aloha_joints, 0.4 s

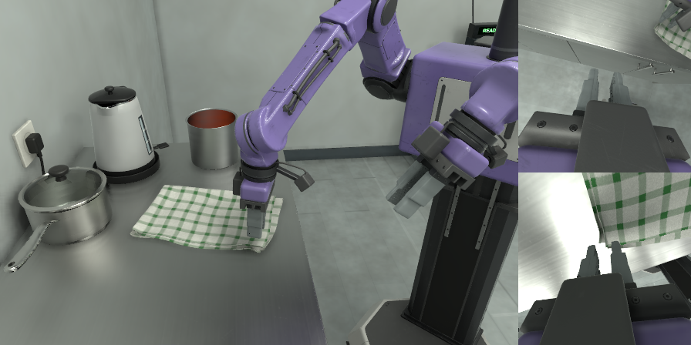R joints 139 -8 -6 86 24 -60 72, 573 -247 973, 4 -6 -100, -87 -50 0, 20. L joints 122 36 77 108 -64 -67 52, 524 12 1120, 44 -38 -81, -65 -76 0, 20. Torso joints 742. Camera 1044 199 1478, -63 -58 -51, -67 74 -2
[2.131, 0.630, 1.341, 1.887, -1.119, -1.173, 0.908, 0.21, 2.429, -0.140, -0.098, 1.507, 0.419, -1.048, 1.263, 0.22, 0.742]

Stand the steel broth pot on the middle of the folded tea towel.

[2.133, 0.630, 1.341, 1.889, -1.119, -1.173, 0.911, 0.21, 2.485, -0.111, -0.116, 1.550, 0.410, -1.064, 1.237, 0.48, 0.742]
